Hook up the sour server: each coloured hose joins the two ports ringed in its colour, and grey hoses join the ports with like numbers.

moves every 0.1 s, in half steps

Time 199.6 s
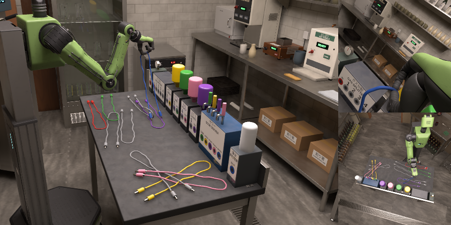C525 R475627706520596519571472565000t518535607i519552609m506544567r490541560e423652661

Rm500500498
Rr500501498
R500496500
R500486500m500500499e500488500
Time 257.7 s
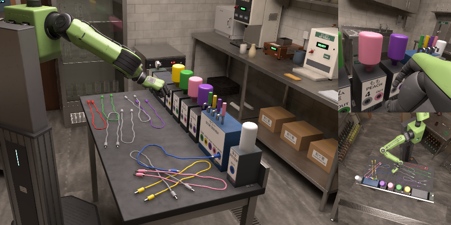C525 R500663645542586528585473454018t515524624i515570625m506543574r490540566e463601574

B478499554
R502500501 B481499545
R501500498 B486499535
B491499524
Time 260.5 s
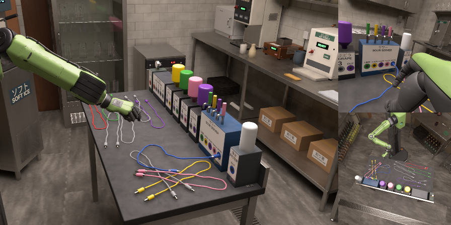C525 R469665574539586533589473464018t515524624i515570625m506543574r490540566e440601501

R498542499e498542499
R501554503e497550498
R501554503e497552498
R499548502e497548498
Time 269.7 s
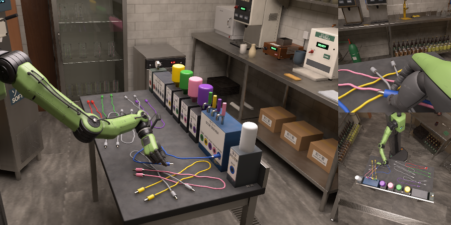C525 R504700548561579488491491401002t515535624i516558625m506545563r490542556e431651526

R498494499498500499500
hold
hold
R499480512
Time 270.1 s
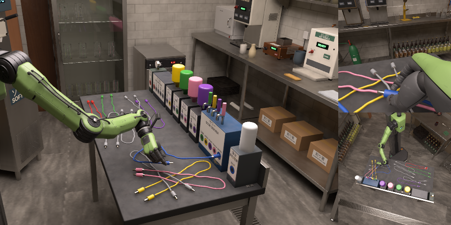C525 R504700548561578488491491401002t515535624i516558625m506545563r490542556e431650525

R499468523501498498500
R494492542508494503500
R489528553513492509500
R489548546513492509500
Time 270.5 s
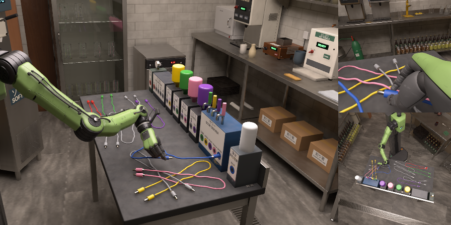C525 R503699556559580494495496400002t515535624i516558625m506545563r490542556e431651529

R493554532513494506500
R496548517509496504500
R497536508505498503500
R498520503503498502500
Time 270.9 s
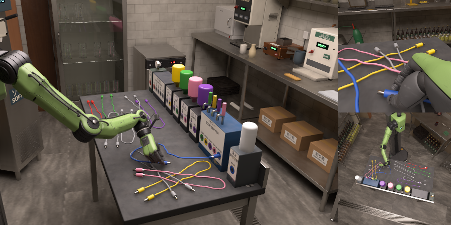C525 R502709561556583502498503400002t515535624i516558625m506545563r490542556e428654532

hold
hold
hold
Rt502515495i503485495r500501500
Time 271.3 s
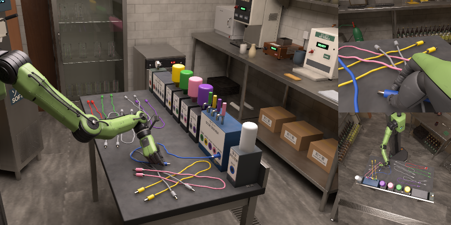C525 R502710561556583502499504400002t515535624i516558625m506545563r490542556e428655532

Rt501505499i501495499r500501500
Rt500499500i500501500r500499500
Rt500498500i499502500r500499500
Rt500497499i499503499
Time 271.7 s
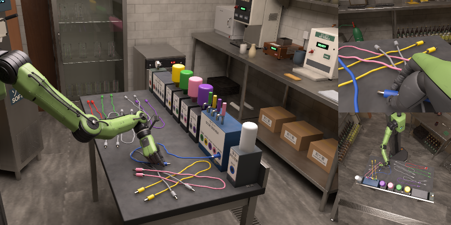C525 R502710561556583502499504400006t515532624i516561626m506545563r490542556e428655532

Rt500496500i499503500
Rt500492500i499508500m500498503r500499504
Rm500498505r500499505
Rm500499507r500500507
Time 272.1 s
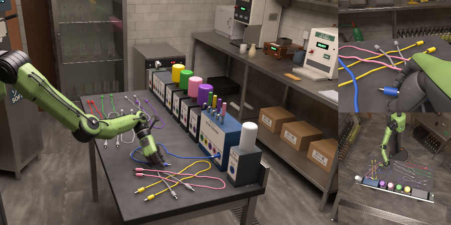C525 R502710561556583502499504400016t515525624i515569626m507543567r490541560e428655532

Ri500501500r500499506
R500498500
R497482501498500499500m500500502r500499502
R494464501495500497500m500500502r500500501
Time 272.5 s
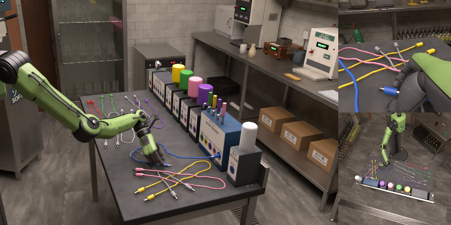C525 R502707561557582501499502400017t515524624i515570626m507543571r490540565e428654532

R486456500494500494500m500500502
R477454502496500492500m500500502
R473462501496498492500
R474472500496498495500m500501502
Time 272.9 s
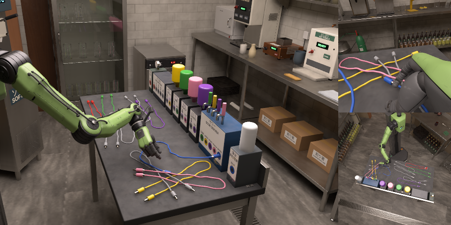C525 R497698561561580500500499400017t515524624i515569626m507543573r490540566e429653527

R484486499
R496494499
hold
R500500500
R500498500501498498500
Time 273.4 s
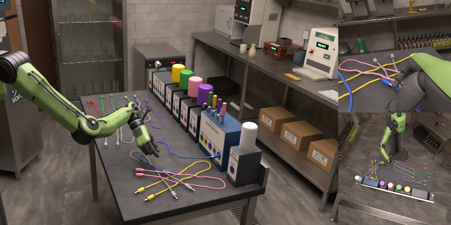C525 R496697561561579499500499400017t515524624i515569626m507544574r490540566e429653526

R504480498500494493500
R508462491497490486500
R508454477495488482500
R508462462491490482500
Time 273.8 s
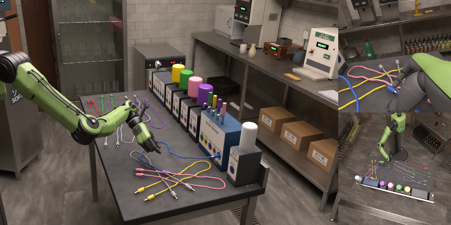C525 R497690559568573502507496400017t515524624i515569626m507544574r490540566e431649519

R506494451489506491500
R504528450493524500500
R499542466498530506500
R492540483503528507500
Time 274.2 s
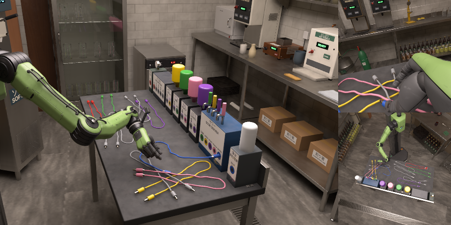C525 R498693549569572490494491401017t515524624i515569626m507544574r490540566e431649518

R487534494504524505500
R488524499504518505500
R493512503502510504500
hold
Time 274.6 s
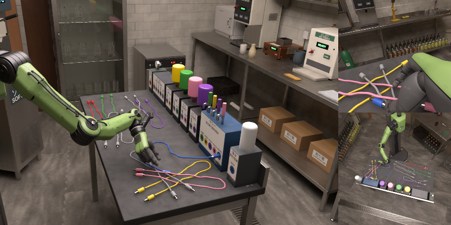C525 R496699548564575483481493402017t515524624i515569626m507544574r490540566e429653524

hold
R498500499
R503498499i500498500
R518494502t501505499i501493498m500500499
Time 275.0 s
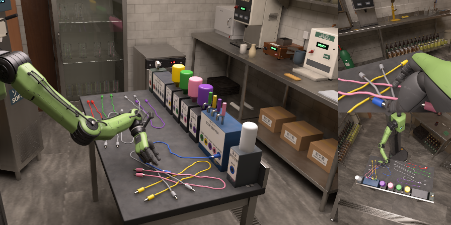C525 R496699548564575483481493402017t515524624i515568626m507544574r490540566e429653524

R536490504502500501500t500502500i500498500m499500500
R543500504503498502500t501506499i501494499m500500499
R541514503505498503500t501512497i502488497m500500497r500500497
R523528501505498503500t500499500i500502500m500500501r500500501
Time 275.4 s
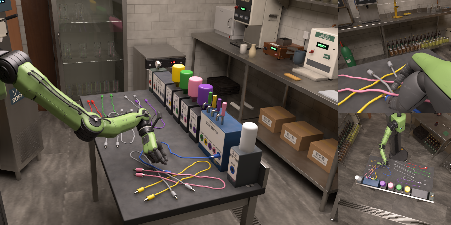C525 R505700549562577486482496402002t516534622i517558623m507544572r490540564e431651528

R507538500505498503500r500500501
R500538500506498502500t499493502m500500502
R500532500504498501500i499503501
R501526498504498501500
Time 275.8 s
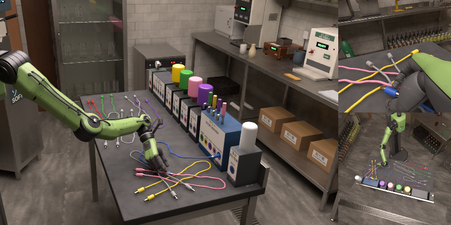C525 R505708548561578490484500401014t515527624i515567625m506544575r490540566e430652530

R502520501503498502500
R511514512503498507500
R521512523505498511500i499501500
R529514529507496514500
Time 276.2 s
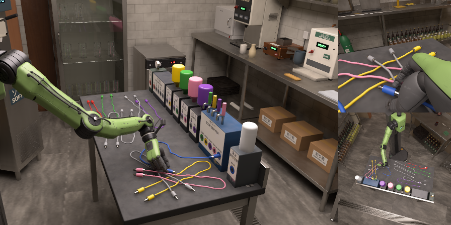C525 R508710551557582493485502401014t515527624i515568626m507544575r490540566e430652534

R530510527506494513500
R515502517504496508500
R503504507
Ri500499500
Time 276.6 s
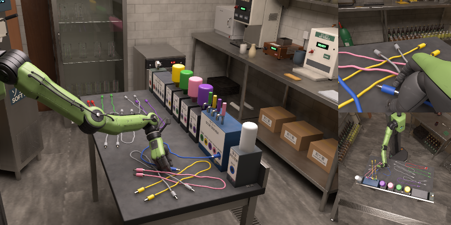C525 R510710554553585496486503401014t515527624i515568626m507544575r490540566e432650540

Ri500499500
Ri500498500
R503502502
R506500499
R509500497
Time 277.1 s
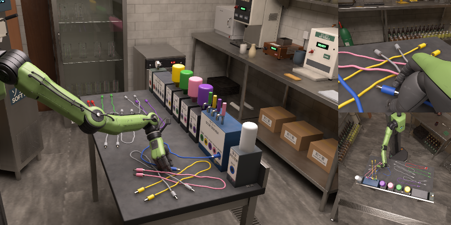C525 R511710554553585496487503401014t515527624i515567626m507544574r490540566e432650540

R513500494i499499499
R511502495
R506504499500500500500
R502504501i499501500
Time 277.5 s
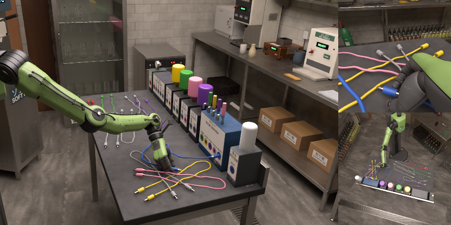C525 R513710553553585496487504401013t515527624i515565625m507544574r490540566e432649541

R500504500500500500500e500502500
Ri499502501
hold
R500504500
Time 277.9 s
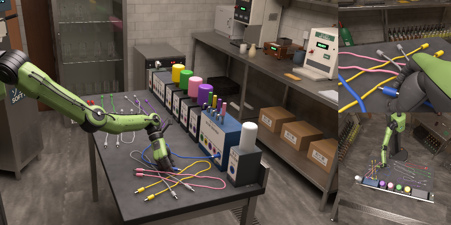C525 R513710553553585497487504401013t515526624i515566625m507544574r490540566e432649541

R504506498i500503501
R507506497502498501500
R507506497
Ri499504501
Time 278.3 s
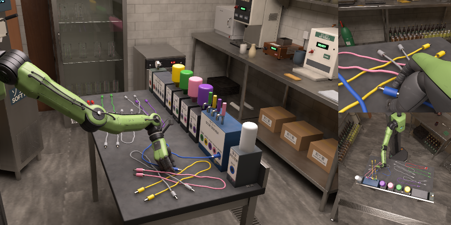C525 R514710553553585497487505401013t515526624i515565625m507544574r490540566e433649542

hold
Ri499505501
hold
Rt500505500i500496500
hold
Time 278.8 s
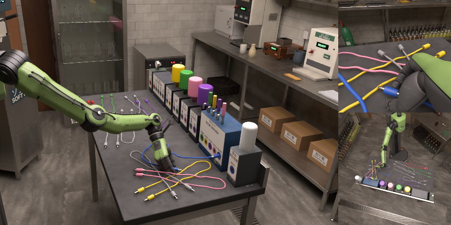C525 R514710553553585497487504401012t515528624i515565625m507544574r490540566e433649542

Rt500505500i500495500
Rt500504500i500495500
Rt500504500i500495500
Rt500504500
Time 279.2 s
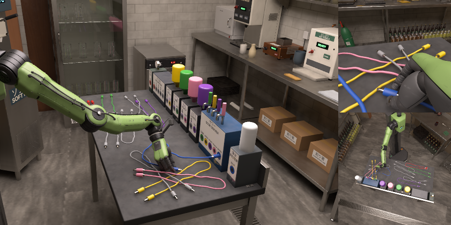C525 R514710552553585497487504401005t515533625i515561626m507544574r490540566e433649541

Rt501503499i501494498
Rt501510496i502487495m500500497r500500498
Rt502517494i503481493r500500497
Rt502519493i503482493m500500497r500500497
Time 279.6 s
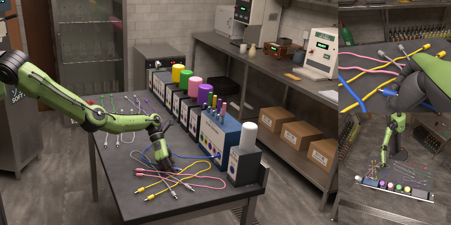C525 R514711552553585497487504401003t515533624i516559625m507544573r490540565e433649541

Rm500500497r500500497
Rm500500497r500500497
Rm500500497r500500497
Rm500500497r500500497
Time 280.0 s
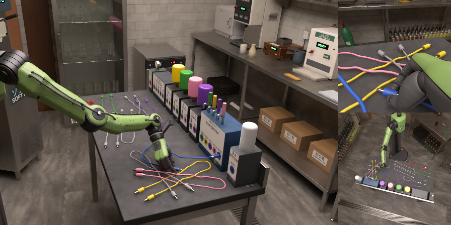C525 R514711552553585497487505401002t515534624i516559625m507544568r490540560e433649542

hold
R502492504500500500500m500500497r500501497
R506466506496500499500
R510436507494498498500t501516495i502485495m500500497
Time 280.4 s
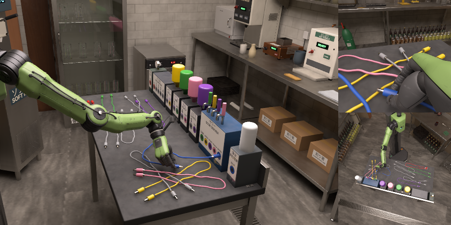C525 R515706553553585496488503401002t515534624i516559625m507544565r490541557e433648541

R509416511492494497500t501510497i502491497r500501499
R509412518489484498500t501508498i501493498m500501498
R511422527491474499500t501509497i501491497r500502499
R512438532491468499500t501508498i501492498
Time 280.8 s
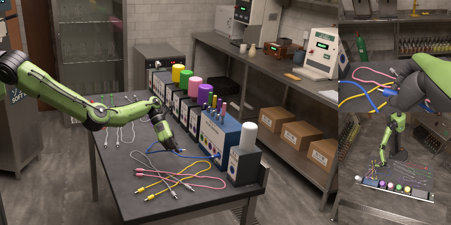C525 R518688558555584498502496400004t515534624i516559625m507545563r490543556e436644536

R511456534493466500500
R508472534494466498500
R506482535496468499500i501492497
R504490534496470499500
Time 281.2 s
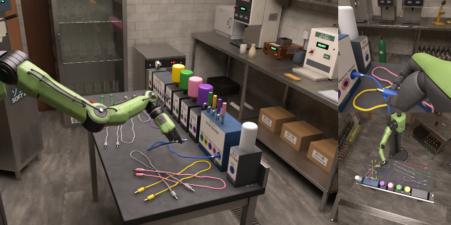C525 R519682566554584507527491404004t515533624i516559625m507545563r490544555e437643532

R505494529496472499500
R503498521497480501500
hold
hold
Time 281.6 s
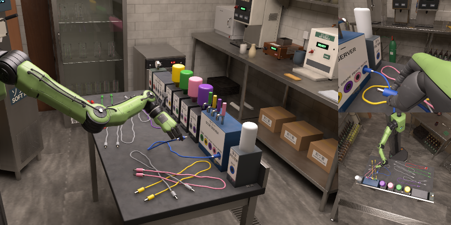C525 R520682569553584512538489408004t515533624i516559625m507545563r490544555e437643530

hold
B502500497
B510500488
B521500475
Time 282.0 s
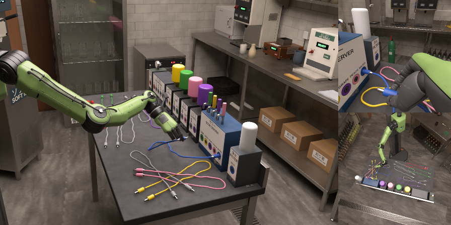C525 R521681567554584511535490407004t515533624i516559625m507545563r490544555e438643530

R503502502 B531499461
B540498449
R503500499500500500500 B548497440
B555497434
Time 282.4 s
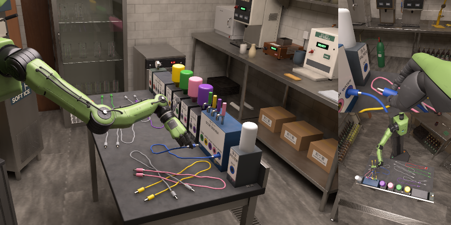C525 R532682551555584502519489402004t515533624i516559625m507545563r490544555e443643529

B558496430
R501502503500500500500 B561496426
R500502500 B561496426
B558496429
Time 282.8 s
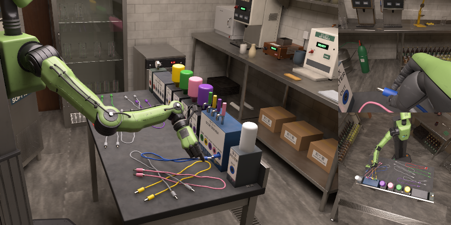C525 R541682531554584491500489401004t515533624i516559625m507545563r490544555e450643526

B554496432
B549497440
B542498451
B533498461
